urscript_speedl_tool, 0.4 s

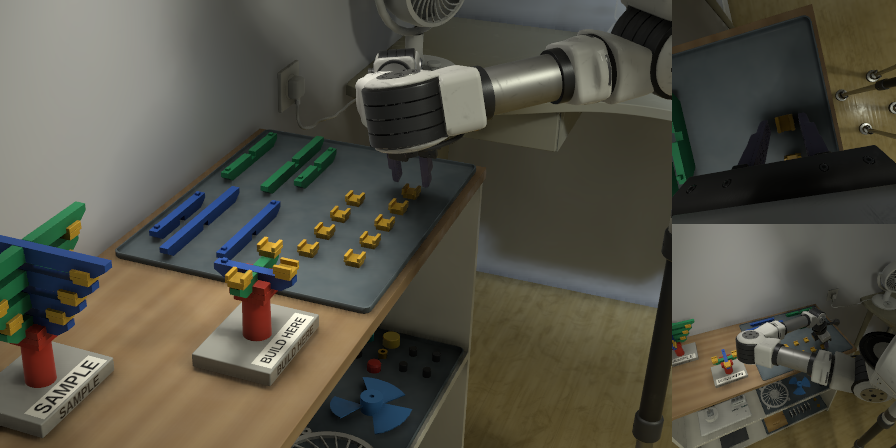R 129 772 1666, 14 93 35, 92 0 -40, 40. Base. Camera 814, 0 46 89, 100 -1 0

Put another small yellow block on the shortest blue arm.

speedl(in_tool([-0.016, -0.001, 0.040, 0.00, 0.00, 0.00]), a=5)
rq_move(162)
set_base([0.000, 0.000, 0.000])
